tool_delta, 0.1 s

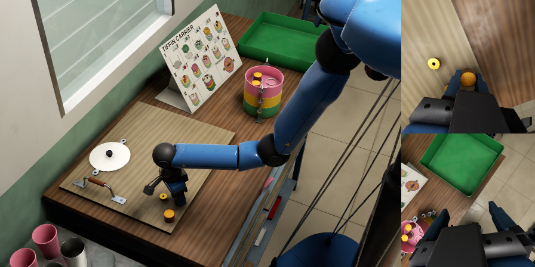R 513 974 1710, -13 91 40, 95 0 31, 94. L -69 1234 1015, 15 99 8, 48 0 -87, 35. Base. Camera 2122, 0 68 73, 100 0 0

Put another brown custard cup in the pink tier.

R500500500 L500500498500500500497 B500500500
